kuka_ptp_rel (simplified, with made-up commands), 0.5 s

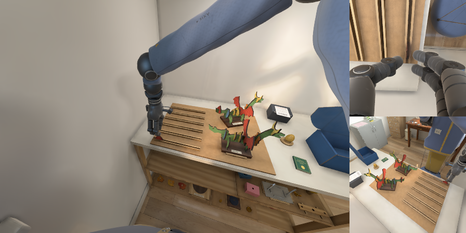R joints 125 -6 -113 109 -53 26 26, 545 248 104, -2 1 -100, -100 -1 2, 17, tips 0 -21 177, 15 19 178, -15 19 178. Torso joints 574. Base. Camera 137 24 580, 73 23 -64, 29 -96 0

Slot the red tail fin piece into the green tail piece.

PTP_REL {A1 -3.04, A2 -1.31, A3 -1.58, A4 -0.20, A5 0.15, A6 -3.19, A7 1.05}
GRIP(19.8)
